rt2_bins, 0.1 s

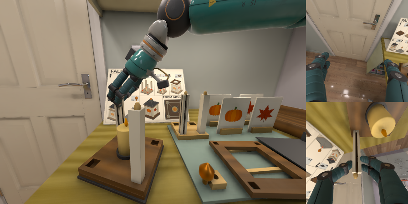R 491 95 151, 21 60 -77, -95 30 -2, 14, tips 0 -17 144, 12 15 146, -12 15 146. L 318 472 316, 75 15 -64, 21 -98 1, 126, tips 0 75 145, 12 -74 147, -12 -74 147. Base. Head 0 14. Camera 200 0 214, 97 0 -24, 0 -100 0

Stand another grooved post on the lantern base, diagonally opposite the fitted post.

0 128 127 129 128 128 128 221 128 127 128 128 129 128 128 129 128 128 128 128 128 128 128 0 128 128 128 128 128 128 128 128 128 128 128 128 128 128
